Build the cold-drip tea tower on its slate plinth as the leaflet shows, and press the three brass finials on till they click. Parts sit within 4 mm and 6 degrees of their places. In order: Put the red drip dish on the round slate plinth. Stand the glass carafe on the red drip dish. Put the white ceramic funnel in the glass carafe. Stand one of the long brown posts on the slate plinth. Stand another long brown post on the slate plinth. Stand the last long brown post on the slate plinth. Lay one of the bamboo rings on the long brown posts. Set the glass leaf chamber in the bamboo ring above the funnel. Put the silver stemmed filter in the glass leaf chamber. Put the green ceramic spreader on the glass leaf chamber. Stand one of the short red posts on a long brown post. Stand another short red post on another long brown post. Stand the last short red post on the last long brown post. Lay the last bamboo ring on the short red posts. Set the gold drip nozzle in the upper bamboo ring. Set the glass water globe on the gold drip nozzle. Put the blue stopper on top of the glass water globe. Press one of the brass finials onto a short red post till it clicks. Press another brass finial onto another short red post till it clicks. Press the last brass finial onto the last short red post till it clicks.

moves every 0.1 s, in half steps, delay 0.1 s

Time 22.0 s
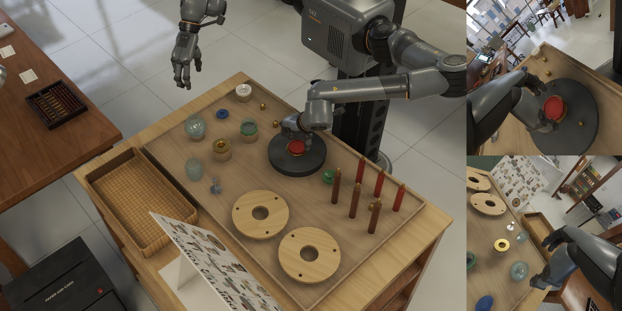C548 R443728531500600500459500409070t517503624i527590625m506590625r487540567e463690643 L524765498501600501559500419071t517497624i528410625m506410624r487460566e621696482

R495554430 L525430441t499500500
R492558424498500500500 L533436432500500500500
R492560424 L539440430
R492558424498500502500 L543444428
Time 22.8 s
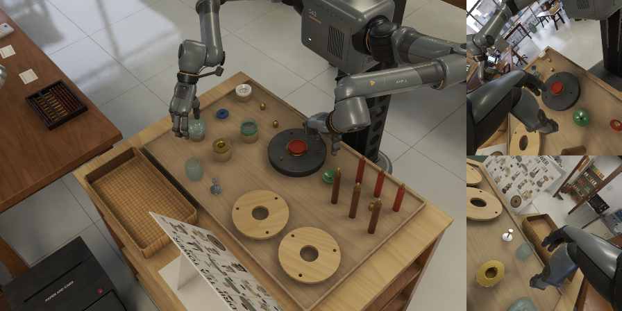C548 R441750500500600500459500409070t517503624i528590625m506590625r487540567e462700616 L540743470500600501559501419071t516497624i528410625m506410624r487460566e629693487

R497554430e523534429 L534492418
R495548444 L527498437
R498538462 L518502457498500500500
R499522480 L509502478
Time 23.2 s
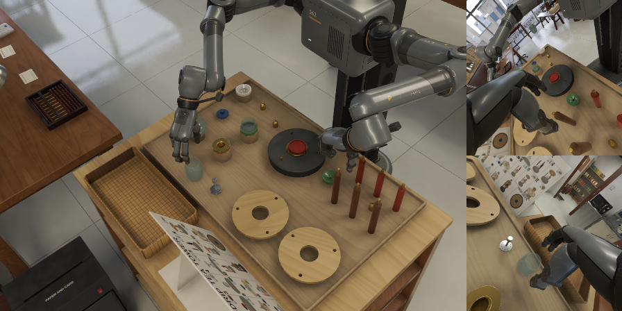C548 R440762486500600499459499409070t517503624i528590625m506590625r487540567e467707600 L547741454500600501559501420071t516497624i528410625m506410624r487460566e627694486

R500508494
hold
L500500502
hold
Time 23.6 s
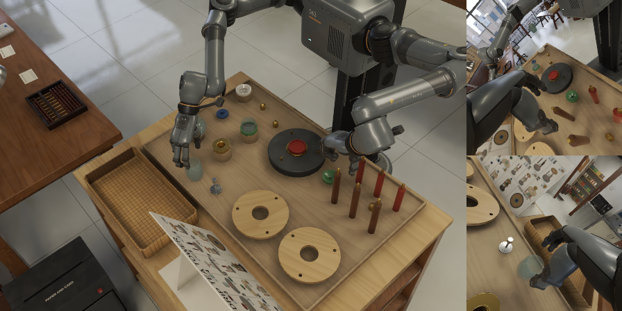C548 R440764485500600498459498409070t517503624i528590625m506590625r487540567e468709597 L548742452500600500559500419071t516497624i528410625m506410624r487460566e627694485

hold
R500520498500498502500 Lt500495500i499506500m500506500
R498538498 Lt500489500i499512500m500511500
R498546498502498500500 Lt500489500i499512500m500512500
R500542500 Lt500489500i499512500m500512500
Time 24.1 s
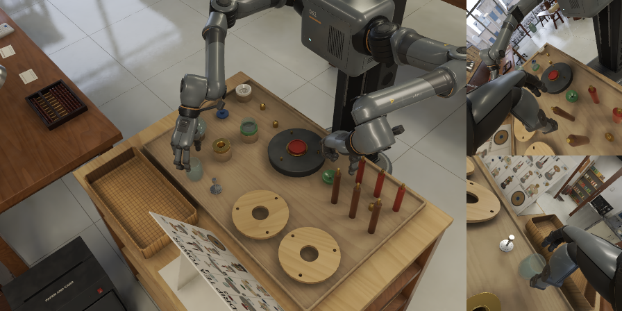C548 R440769485499600498460498408070t517503624i528590625m506590625r487540567e468713596 L548742452500600500559500419056t516491624i527418625m506417624r487460566e627694485

R500538500 Lt500490500i500505500m500505500
R500532500 Lt500498500i500505500m500505500
R500518500 Lt500498500i500502500
Li500501500m500501500
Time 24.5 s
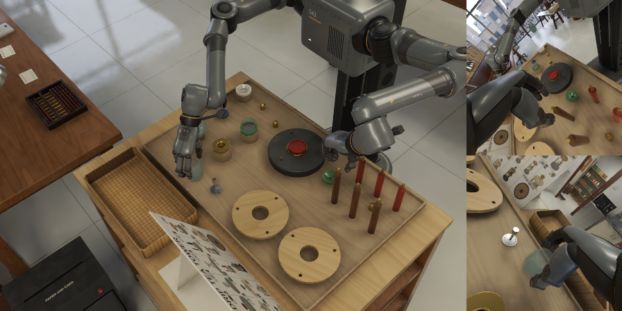C548 R440776484499600499461499408070t517503624i528590625m506590625r487540567e469716595 L548742452500600500559500419039t516481624i526426625m506425624r487460566e627694485

Lt501493499i500503500m500503500r500500499
Lt500499500i500501500m500501500r500500501
Lt501492498i500504499m500504499r500500499
Lt500501500i500499500m500499500r500500501
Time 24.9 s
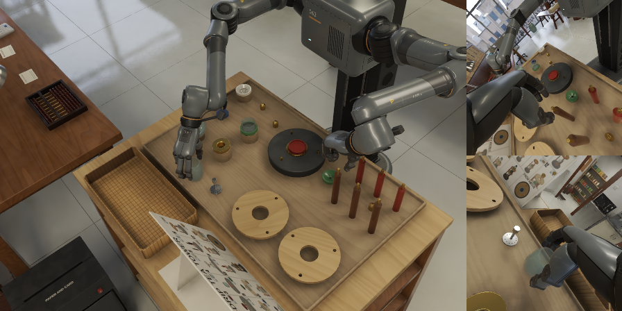C548 R440777484499600499461499408070t517503624i528590625m506590625r487540567e469716595 L548742452500600500559500419033t517478623i526429625m506428624r487460566e627694485

Rt500501500i500498500m500497500
Rt500503500i500496500m500495500
Ri500496500m500495500
Rt500503500i500496500m500495500
Rt500503500i500496500m500495500
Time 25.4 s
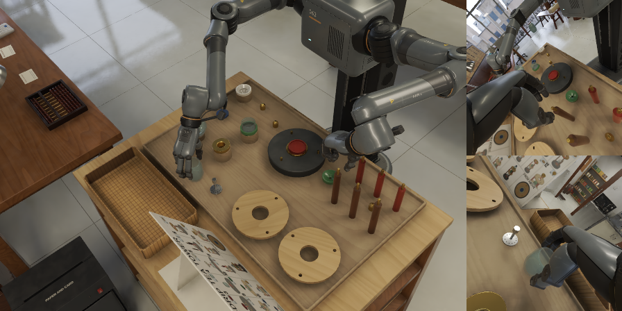C548 R440777484499600499461499408064t517505624i527587625m506586625r487540567e469716595 L548742452500600500559500419035t517479623i526428625m506427624r487460567e627694485

Rt500503500i500495500m500495500
Rt500503500i500495500m500495500
Rt500503500i500495500m500495500
Rt500504500i500495500m500495500
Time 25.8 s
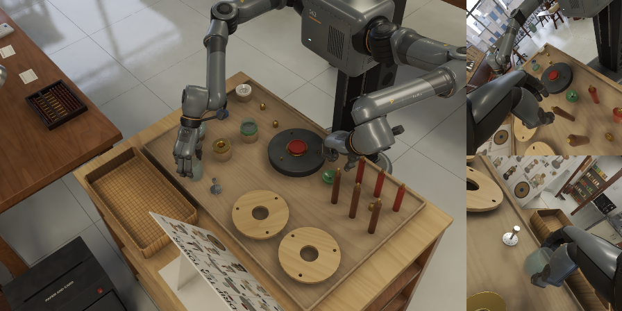C548 R440777484499600499461499408055t517508624i527581625m506580625r487540567e469716595 L548742452500600500559500419035t517479623i526428625m506427624r487460567e627694485

Rt500499500i500495500m500500499
Ri500495500m500501500
Rt500506499i500498499m500497499r500500499
Rt500515499i500496499m500493499r500500497
Rt501522498i499493499m500490498
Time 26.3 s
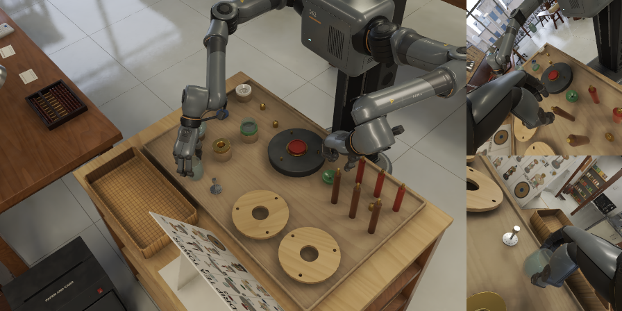C548 R440777484499600499461499408052t517509624i526577625m506578624r487540566e469716595 L548742452500600500559500419035t517479623i526428625m506427624r487460567e627694485

R500498502t501519498i499492499r500500497
R504486502t501519498i499489499m500489498r500500497
R510472500r500500497e498480506
R528460499r500500497e498466506
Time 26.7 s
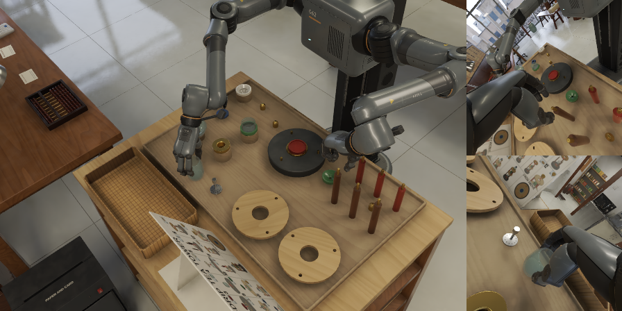C548 R441775485499600499461499408049t517511624i526577625m506577625r487540562e468716596 L548742452500600500559500419035t517479623i526428625m506427624r487460567e627694485

R548452500r500500497e495466512 Le498496500
R568444503e493468516
R584440504500498500500r500501497e495462516
R591448510500492500500e497460516
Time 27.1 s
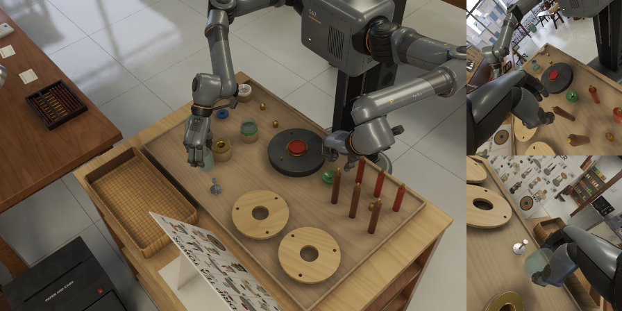C548 R455763485499600499461498408049t517511624i526577625m506577625r487541559e467706599 L548742452500600500559500419035t517479623i526428625m506427624r487460567e627694485

R595456514500488500500
R599468519502488500500r500501499
R601474521502488498500
R601486525500488498500e498482510
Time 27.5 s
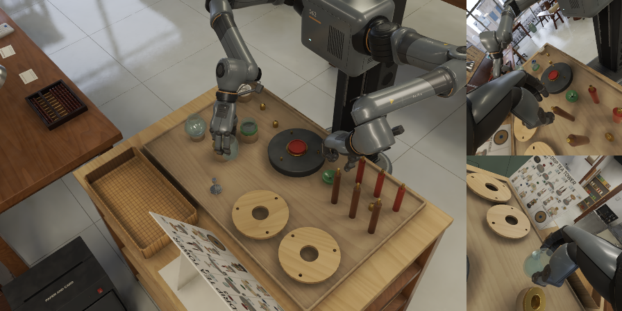C548 R473756488498600499468498405049t517511624i526577625m506577625r487542557e467701602 L548742452500600500559500419035t517479623i526428625m506427624r487460567e627694485

R601494527500488500500e500482508
R603504529502488500500e502490502
R601510527502488498500e504494496
R601516527502488498500
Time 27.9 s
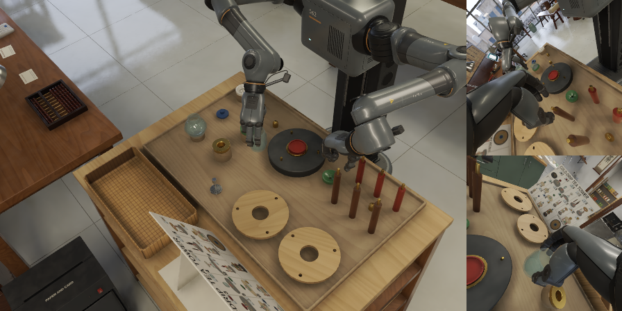C548 R498755495499600499478499403049t517511624i526577625m506577625r487542557e467698603 L548742452500600500559500419035t517479623i526428625m506427624r487460567e627694485

R597520526500488498500t502520497r500501500
R593522524500490500500
R585524522500492500500
R565524515
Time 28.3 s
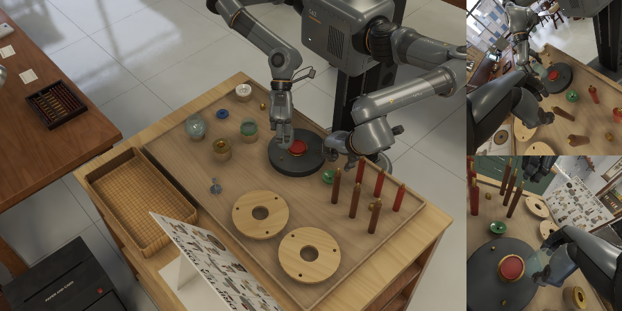C548 R518760500499600499485499401049t517511623i526577625m506577625r486543557e468700599 L548742452500600500559500419035t517479623i526428625m506427624r487460567e627694485

R541520510e509504484
R518510505
hold
hold
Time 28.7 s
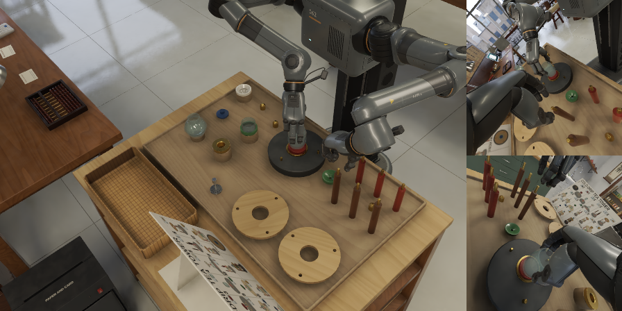C548 R524763502499600499485499401049t517511623i526577625m506577625r486543557e470700597 L548742452500600500559500419035t517479623i526428625m506427624r487460567e627694485

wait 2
R500504498
R500510496
R502508496
hold
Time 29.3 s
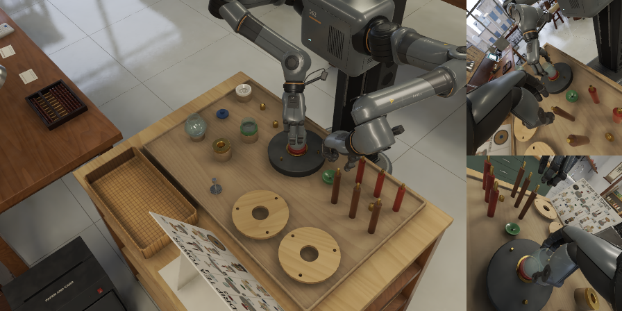C548 R524764501500600499485499401049t517511623i526577625m506577625r486543557e470701596 L548742452500600500559500419035t517479623i526428625m506427624r487460567e627694485

R500498500
hold
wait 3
R500500502
R500504502498500502500
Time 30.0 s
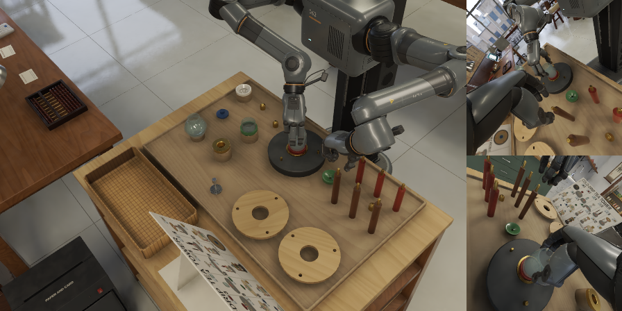C548 R524764501500600499485499401049t517511623i526577625m506577625r486543557e470701596 L548742452500600500559500419035t517479623i526428625m506427624r487460567e627694485

R500508502
R500510502
R500508500
hold
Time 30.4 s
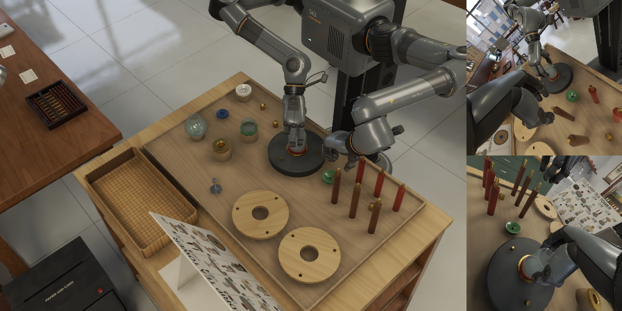C548 R524766501499600498485498401049t517510623i526577625m506577625r486543557e470703596 L548742452500600500559500419035t517479623i526428625m506427624r487460567e627694485

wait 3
Rt501510500i500495500m500495499
Rt500501500i500499500m500499500
Rt500499500i500501500m500501500
Rt500499500i500502500m500502500
Rt500499500i500502500m500502500
Rt500498500i500503500m500503500
Rt500493500i501510500m500510500r500499504
Rt500492500i501511500m500511500r500499505
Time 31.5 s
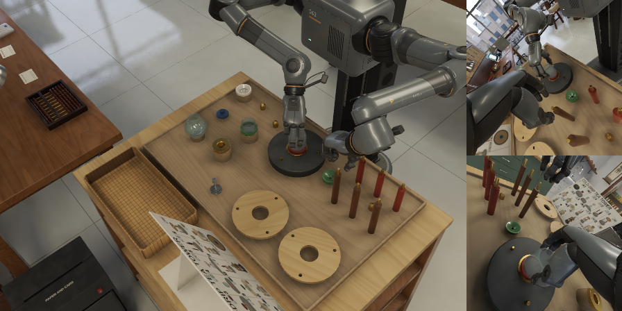C548 R524766501499600498485498401056t517507624i527580625m506580625r486543557e470703596 L548742452500600500559500419035t517479623i526428625m506427624r487460567e627694485

Rt500496500r500499505
Rt500501500r500499505
R500486500t500502500r500499504
R500464500r500499504
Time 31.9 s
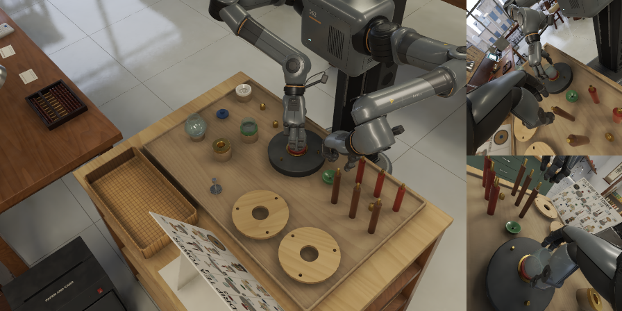C548 R524765501499600498485498401071t517503624i528590625m506590625r487541564e470702596 L548742452500600500559500419035t517479623i526428625m506427624r487460567e627694485

R500446502500498500500
R500440506500494500500
R495436518500484500500e491464532
R482430535500474500500e483462555
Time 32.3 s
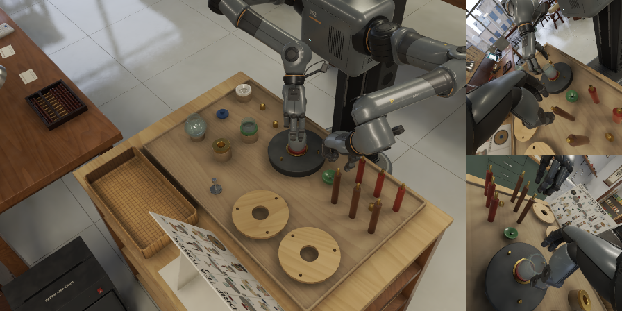C548 R524755502499600498489498401070t517503624i528590625m506590625r487541566e470698598 L548742452500600500559500419035t517479623i526428625m506427624r487460567e627694485

R471432555500468498500e474472577
R459444572500466498500e470482595
R452464580500464500500
R448480585502464500500
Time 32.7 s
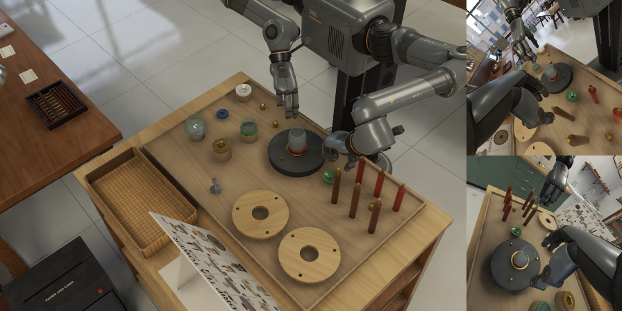C548 R517742514500600497513497401070t517503624i528590625m506590625r487541566e464692614 L548742453500600500559500419035t517479623i526428625m506427624r487460567e627694485

R444494589502464500500
R444504589502464500500
R446514589502462500500
R448520587502462498500
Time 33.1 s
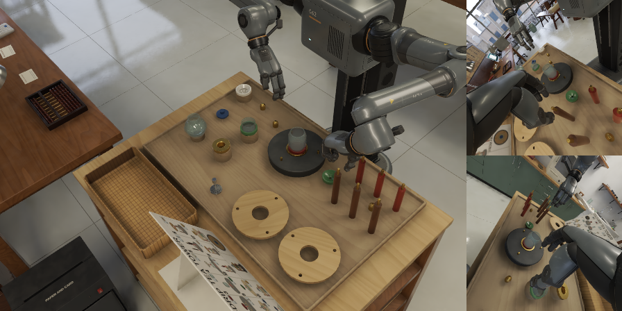C548 R503741536500600497542497409070t517503624i528590625m506590625r487541566e461696643 L548742453500600500559500419035t517479623i526428625m506427624r487460567e627694485

R446524587502464498500e512520588
R448528587504464500500e518512577
R450532586504464500500
R452538586502462500500
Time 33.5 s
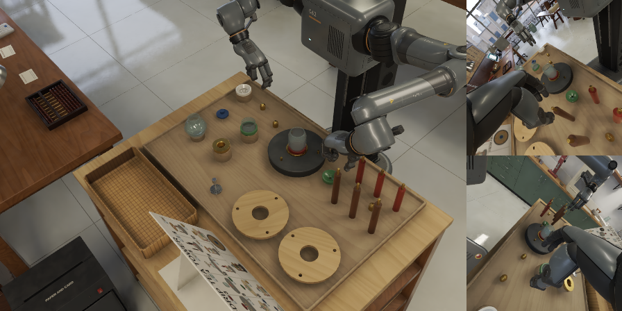C548 R494746552501600497562497422070t517503624i528590625m506590625r487541566e463699657 L548742453500600500559500419035t517479623i526428625m506427624r487460567e627694485

R454546584502462500500
R458552580502464500500
R463562572504464500500
R471574557504466500500
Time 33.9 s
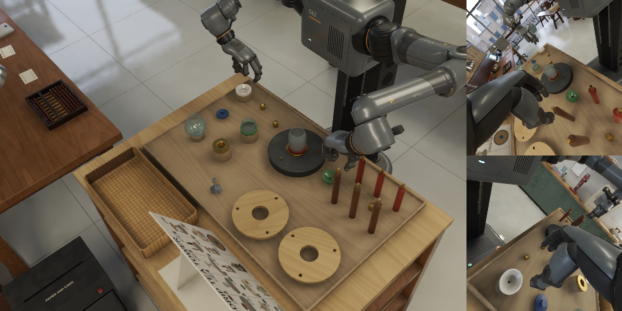C548 R484757571502600497583497444070t517503624i528590625m506590625r487541566e468703670 L548742453500600500559500419035t517479623i526428625m506427624r487460567e627694485

R480574541502470500500e496520498
R489562521502476500500e492516492
R494540508502486500500
R500518502502494500500
